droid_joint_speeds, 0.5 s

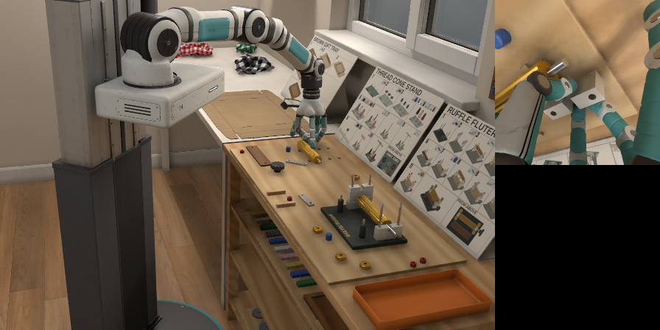R joints -73 85 38 -7 61 37, 295 658 34, 8 -11 -99, 77 64 0, 14, tips 0 -15 146, 96 -31 142, 8 13 145, -8 13 146, -100 -33 140. Torso joints 767. Base. Camera 838 -1255 792, -35 85 -40, 92 39 3

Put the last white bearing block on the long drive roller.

[0.00, -0.06, 0.06, 0.00, 0.00, 0.00, 1.00, 0.000, 0.000, 0.000, -0.006, 0.002, 0.003, 0.003, -0.002, 0.001, -0.002, 0.000, 0.000, 0.000, 0.000, 0.000, 0.000, 0.000, 0.000, 0.000]
